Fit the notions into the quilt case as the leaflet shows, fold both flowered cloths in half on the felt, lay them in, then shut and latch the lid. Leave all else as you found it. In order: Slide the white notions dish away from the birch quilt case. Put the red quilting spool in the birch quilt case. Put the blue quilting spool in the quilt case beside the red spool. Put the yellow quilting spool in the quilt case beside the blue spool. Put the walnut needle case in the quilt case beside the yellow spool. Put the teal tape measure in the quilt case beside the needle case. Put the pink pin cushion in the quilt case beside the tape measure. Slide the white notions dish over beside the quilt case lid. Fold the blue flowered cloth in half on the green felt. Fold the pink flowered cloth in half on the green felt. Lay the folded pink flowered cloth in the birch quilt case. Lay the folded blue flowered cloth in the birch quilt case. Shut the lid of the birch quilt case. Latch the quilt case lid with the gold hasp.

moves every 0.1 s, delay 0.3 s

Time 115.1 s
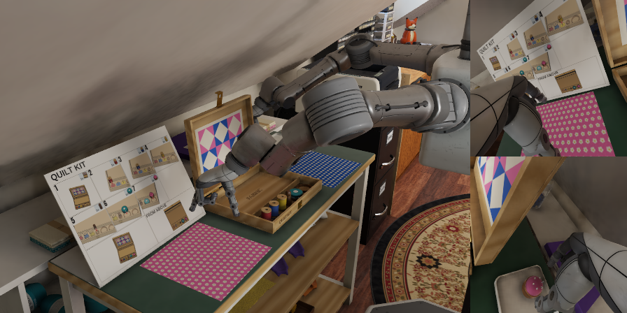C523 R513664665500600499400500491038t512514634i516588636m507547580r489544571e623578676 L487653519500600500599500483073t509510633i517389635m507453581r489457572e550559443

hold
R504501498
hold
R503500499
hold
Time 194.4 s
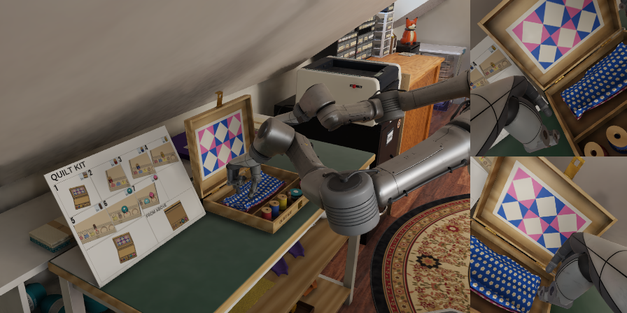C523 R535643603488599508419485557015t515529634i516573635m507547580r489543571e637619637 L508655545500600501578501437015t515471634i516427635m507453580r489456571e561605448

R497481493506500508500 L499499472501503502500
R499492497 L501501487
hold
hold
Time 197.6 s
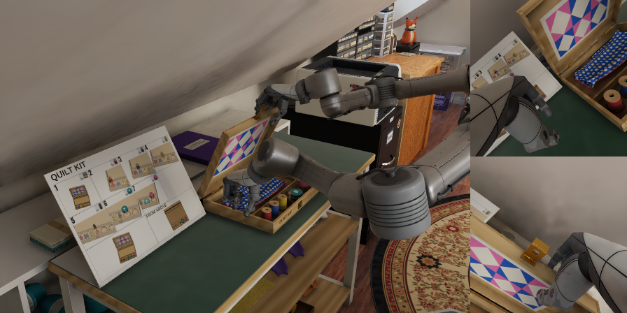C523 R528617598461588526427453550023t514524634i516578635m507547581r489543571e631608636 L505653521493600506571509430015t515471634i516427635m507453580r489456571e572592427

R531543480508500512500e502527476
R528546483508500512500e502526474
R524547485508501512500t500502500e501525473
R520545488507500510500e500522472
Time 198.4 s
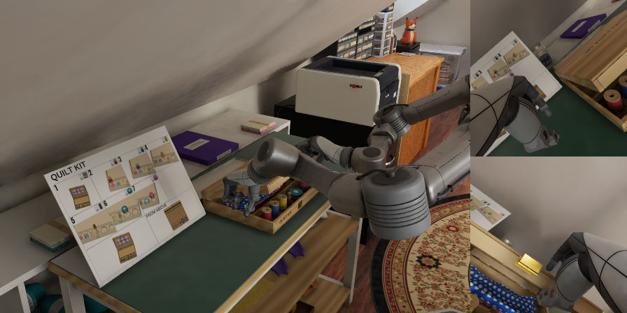C523 R552649581436562544449422536024t514522634i516578635m507547581r489543571e642633631 L505653521493600506571509430015t515471634i516427635m507453580r489456571e572592427

R507521497503500504500e505520475 L503501503
R508513496e505517478 L507501512500500499500
R509506495e503512481 L513501523499500498500
R509503495t500501500e501510482 L519501537498500498500
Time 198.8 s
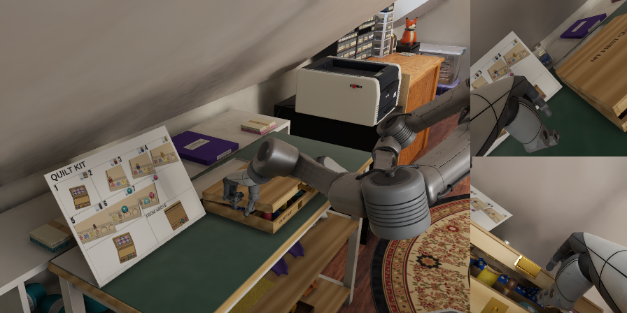C523 R555661579430552549457414530023t514524634i516578635m507547581r489543571e645640625 L505653521493600506571509430015t515471634i516427635m507453580r489456571e572592427

R510504496e501510482 L523502547497500498500
R509505496 L525503552497500497500
R508504496t500498501 L525502550497501497500
R505498496499500498500t500498501 L521501540498501498500
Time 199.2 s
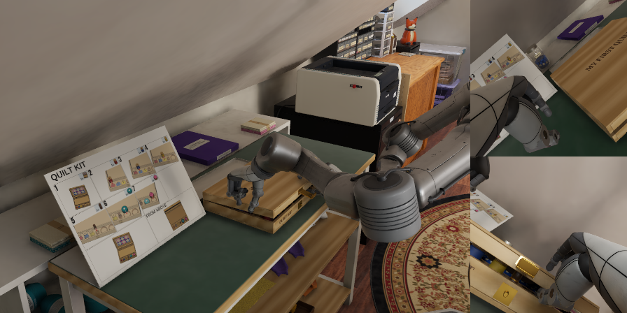C523 R558665577429550549459413529021t515526633i516578635m507547581r489543571e650646623 L509653529495600505571507430015t515471634i516427635m507453580r489456571e569597432

R503492495497500494500 L515501528499500498500
R501486494494500490500t500499500 L508501515
R499483491492500488500
R493487485491500487500
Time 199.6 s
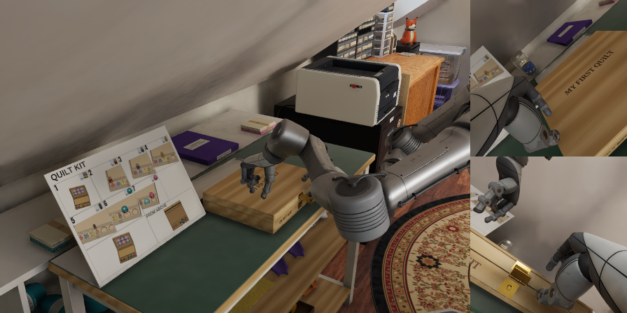C523 R561666575429551549458414529022t514525634i516578635m507547581r489543571e652648621 L519654548499600501571501430015t515471634i516427635m507453580r489456571e562607447

R488493480491500488500e479494467 L502500500
R488498481493500490500e479492467
R490500485495500493500e479489473
R495501493
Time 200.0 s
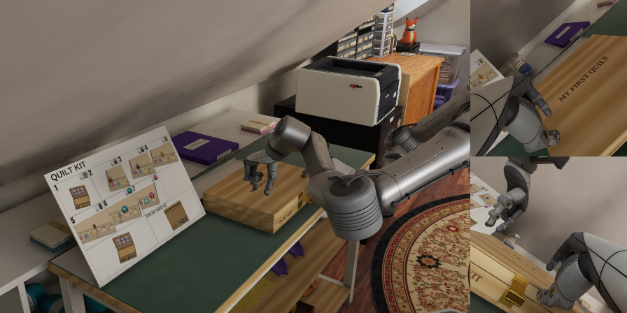C523 R559660571439567543445426538023t514524634i516578635m507547581r489543571e650648619 L520654552500600500571500430015t515471634i516427635m507453580r489456571e561608451

hold
hold
R502500500500499500500
hold
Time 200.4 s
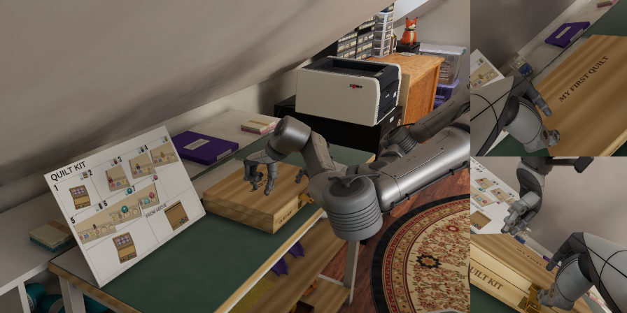C523 R555660564447576537437436544023t514524634i516578635m507547581r489543571e645645613 L520654552500600501571501430015t515471634i516427635m507453580r489456571e561608451

R501501501 L501502501
R501506501501500502500e491495486 L501506501
R501511501503500505500e490494486 L502511501
R501511501504500506500e491495485 L502514501
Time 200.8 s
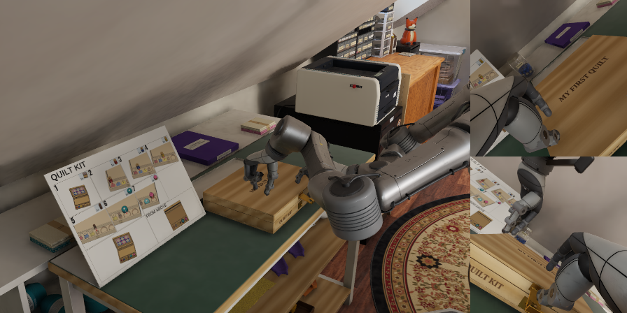C523 R555660564447577537437436543023t514524634i516578635m507547581r489543571e645645614 L520654552500600501571501430015t515471634i516427635m507453580r489456571e561608451

R501510501504500506500e492498484 L502515501
R500508501504500506500 L502514501
R500507501504500507500 L502513500
R499506502504500507500t500498500 L501507500
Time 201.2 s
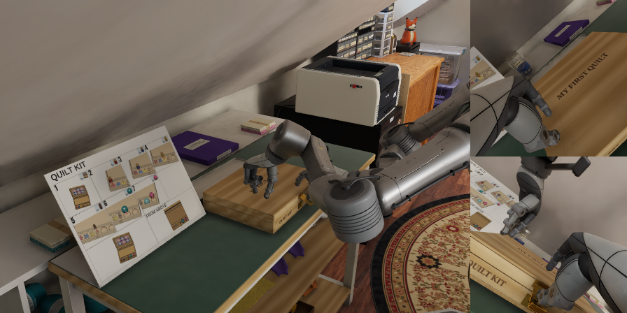C523 R555663564443572539440431541022t514524634i516578635m507547581r489543571e644644614 L520658552500600501571500430015t515471634i516427635m507453580r489456571e561610451

R499506502504500506500
R497505504504500505500 L501502501499500500500
R495504505503500504500
R495503505502500503500
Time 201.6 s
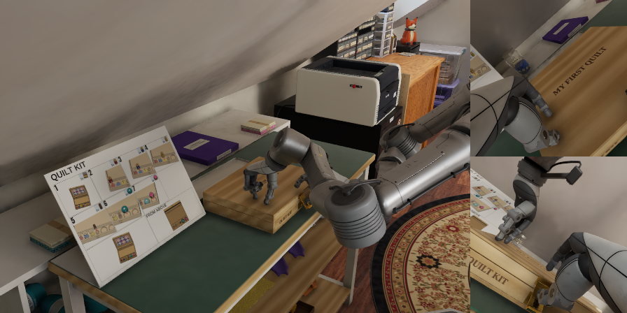C523 R554665565437564544447423536022t514524634i516578635m507547581r489543571e644645613 L520662552500600501571501430015t515471634i516427635m507453580r489456571e562613451

R496502504501500502500
R498502503
hold
R499502503
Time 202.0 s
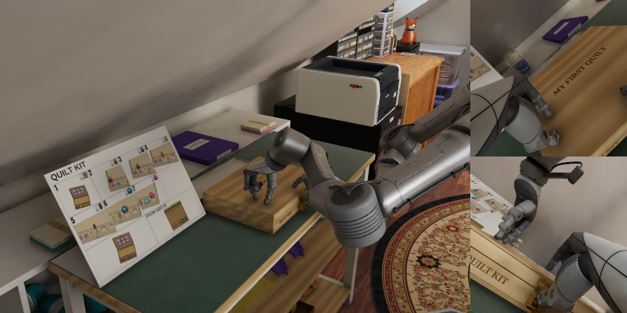C523 R552666566433558546452419533024t514523634i516578635m507547581r489543571e644645612 L520662552500600500571500430015t515472634i516428635m507453580r489456571e562613451

Rt500502501
hold
Rt500503501
R500502502t500501500i500502500 L501501501t499502501i499497501
R507501498t500497500i500506500 L501495501t499507500i499493500
R516498495500500500500t499492499i500509500 L501486500t498511500i499488500
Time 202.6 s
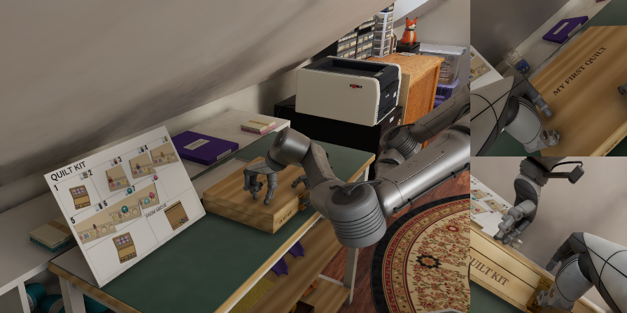C523 R552666566433558546452418533025t514522635i516578635m507547581r489543571e644645612 L520662552500600500571500430016t515472634i516427635m507453580r489456571e562613451

R529491497497500496500t498488499i500510500 L503475496501499501500t498511500i500488500
R538485504494500492500t498489499i500510500e519518499 L506470489501498502500t498510500i500490500e505476475
R540481514492500489500e526522502 L509475480502496503500t499509500i501491500
R538480522491500487500 L509482472503495504500t499507500
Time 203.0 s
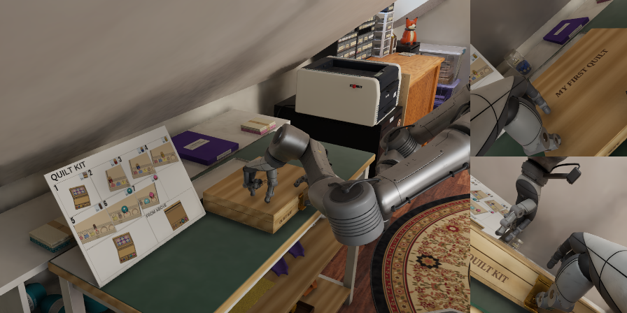C523 R556666565434559546451419533033t513517634i516585635m507547581r489543571e645646612 L520658551500600500571500430029t514480634i516418636m507453580r489456571e562611451

R536479525491500486500 L509488467504494504500i500496500
R535480525491501486500 L509491465504494504500
R535481524491501486500e504502503 L509492466503494505500
R533482523492500486500e500500501 L509493469503494505500
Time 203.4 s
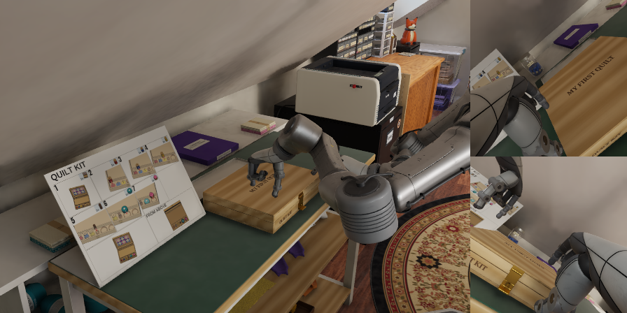C523 R572658570445574537439433542046t512508634i516593636m507547581r489543571e656653619 L522648541494600504575507435044t512490634i516408636m507453580r489456571e564604441

R527486520494500489500e497500496 L508494476502495503500
R519491514496501492500e495501490 L506496484501497502500
R510496508498501496500e491500486 L503499493
hold
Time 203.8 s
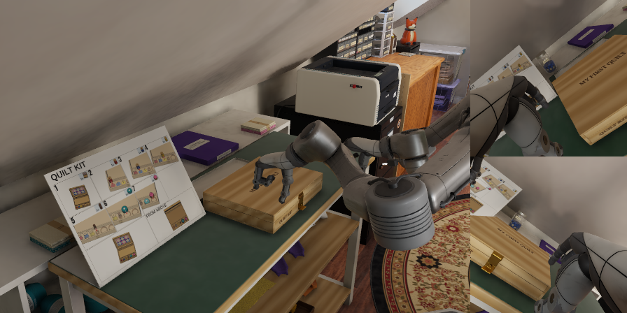C523 R586650579460588527427452550046t512508634i516593635m507547581r489543571e664655627 L525644527487599509580516442046t512492634i516407636m507453580r489456571e574597426

L501502501500500500500
hold
hold
L502500502
